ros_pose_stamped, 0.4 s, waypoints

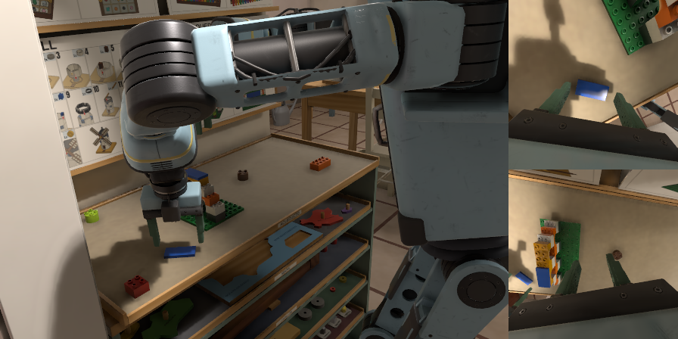R 534 -190 987, 1 -2 -100, -11 -99 2, 47. L 474 133 849, 6 -16 -98, -94 -33 0, 79. Base. Camera 106 815 1305, 26 -89 -38, -96 -26 -5
right_pose: {position: {x: 0.5340, y: -0.1899, z: 0.9870}, orientation: {x: 0.999, y: -0.053, z: 0.005, w: 0.008}}
right_gripper: {position: 0.0466}
left_pose: {position: {x: 0.4740, y: 0.1334, z: 0.8494}, orientation: {x: 0.813, y: -0.575, z: 0.071, w: 0.050}}
left_gripper: {position: 0.0790}
base: {forward: 0.0000, left: 0.0000, turn_left: 0.000}

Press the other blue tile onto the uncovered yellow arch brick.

right_pose: {position: {x: 0.5053, y: -0.2102, z: 0.9498}, orientation: {x: 0.981, y: -0.188, z: 0.032, w: 0.028}}
left_pose: {position: {x: 0.4744, y: 0.1334, z: 0.8572}, orientation: {x: 0.882, y: -0.465, z: 0.066, w: 0.034}}
left_gripper: {position: 0.0470}
